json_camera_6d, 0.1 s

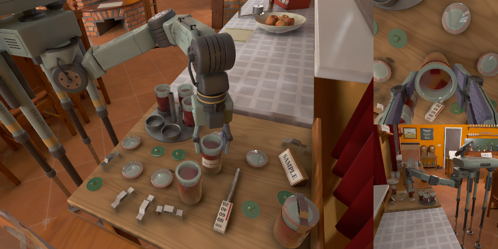R 65 54 556, 7 75 65, 99 -14 5, 57. Base. Camera 504, -7 -75 -66
{"arm": {"position": [0.065, 0.054, 0.556], "rotation": [-0.126, -0.644, 0.754, 0.989, -0.137, 0.048], "gripper": 0.057}, "base": [0.000, 0.000, 0.000]}

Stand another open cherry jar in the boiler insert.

{"arm": {"position": [0.064, 0.051, 0.554], "rotation": [-0.126, -0.644, 0.755, 0.989, -0.137, 0.049], "gripper": 0.052}, "base": [0.000, 0.000, 0.000]}
